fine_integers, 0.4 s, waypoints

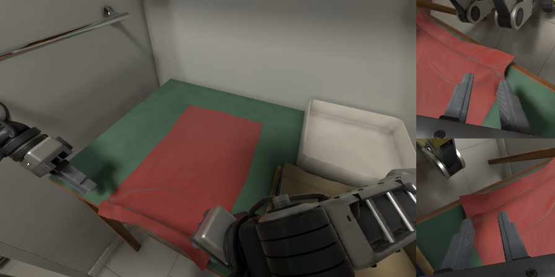R 206 34 860, 13 42 -90, 29 85 44, 30. L 273 325 858, -9 -61 -79, 8 79 -61, 30. Base. Head 11 46. Camera 119 16 1228, 68 14 -72, 20 -98 0
20643,3436,85967,4816,29663,6901,2995,27295,32501,85764,-1645,-29170,9960,2998,0,0,0,2001,7977

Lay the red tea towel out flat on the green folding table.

21251,5335,85856,4561,30049,5845,5121,27299,32503,85730,-1497,-29101,10117,2998,3,-5,2,2089,7873
